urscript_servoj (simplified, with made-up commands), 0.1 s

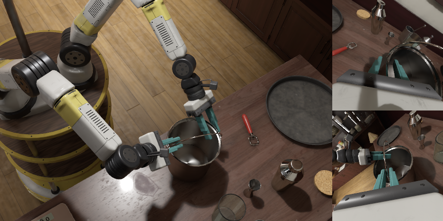R joints -30 45 -18 68 63 73 103, 655 252 225, -11 82 -57, 93 -13 -36, 14. L joints 62 18 39 113 19 5 148, 658 408 159, 74 5 -67, 24 -95 20, 39. Camera 1065 -141 1316, -42 33 -85, 54 84 7
right: servoj([-0.5224, 0.7897, -0.3164, 1.1906, 1.0965, 1.2727, 1.8035])
right: rq_move(224)
left: servoj([1.0810, 0.3171, 0.6860, 1.9726, 0.3236, 0.0887, 2.5887])
left: rq_move(164)

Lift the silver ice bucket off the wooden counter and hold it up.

right: servoj([-0.5241, 0.7877, -0.3171, 1.1919, 1.0952, 1.2728, 1.8060])
right: rq_move(217)
left: servoj([1.0752, 0.3221, 0.6808, 1.9732, 0.3230, 0.0814, 2.5879])
